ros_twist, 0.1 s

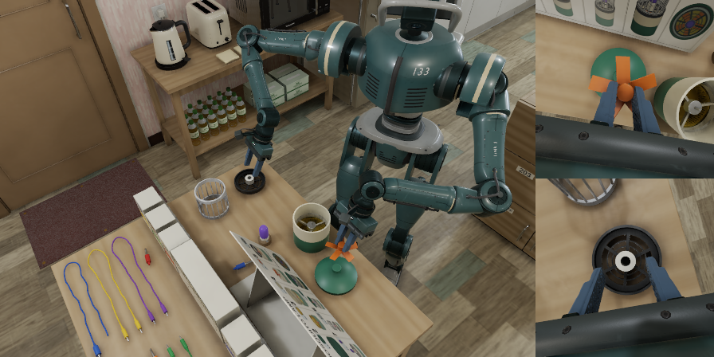R 342 -393 878, 35 -19 -92, -48 -88 0, 54. L 518 42 946, 36 -14 -92, -39 -92 -1, 20. Base. Camera 1155 267 1944, -55 -40 -73, -53 84 -6

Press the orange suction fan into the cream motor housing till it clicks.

right_twist: {linear: {x: 0.000, y: 0.000, z: 0.000}, angular: {x: 0.00, y: 0.00, z: 0.00}}
right_gripper: {position: 0.054}
left_twist: {linear: {x: -0.102, y: -0.204, z: 0.035}, angular: {x: 0.01, y: -0.01, z: -0.39}}
left_gripper: {position: 0.011}
cmd_vel: {linear: {x: 0.000, y: 0.000}, angular: {z: 0.00}}
